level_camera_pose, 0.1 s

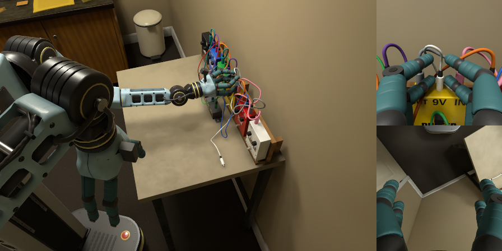R -141 443 231, 0 100 0, 23 0 97, 112, tips 19 -66 131, 19 66 131, -19 66 131, -19 -66 131. L 145 717 789, 96 -9 27, 27 -1 -96, 14, tips 19 15 130, 19 -16 131, -19 -13 130, -19 16 131. Base. Camera 888, -3 78 62, 100 4 0
R465611308500600500523500597112t500500500i500500500m500500500r500500500 L536679447596491527527499404014t500500500i500500500m500500500r500500500 B500500500

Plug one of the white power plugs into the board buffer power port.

L536679447596491527527500404021t499506502i500499500m500492502r500499500
